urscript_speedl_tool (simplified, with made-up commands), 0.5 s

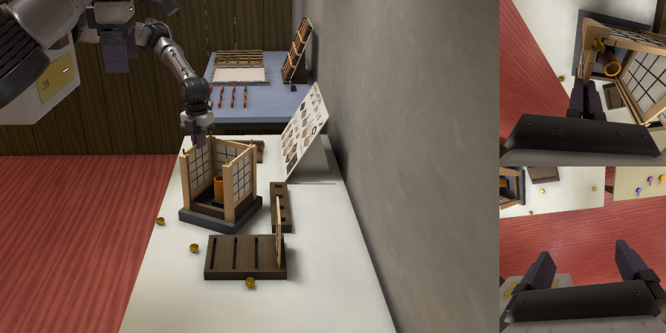R -240 212 866, 0 100 0, 7 0 -100, 94. L -172 613 1381, 1 100 -1, 88 -1 -47, 5. Base. Camera 854, -1 45 89, 100 2 0

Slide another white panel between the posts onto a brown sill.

right: speedl(in_tool([0.000, 0.000, 0.000, 0.00, 0.00, 0.00]), a=5)
right: rq_move(0)
left: speedl(in_tool([0.000, 0.000, 0.020, 0.00, 0.00, 0.00]), a=5)
left: rq_move(185)
set_base([0.000, 0.000, 0.000])
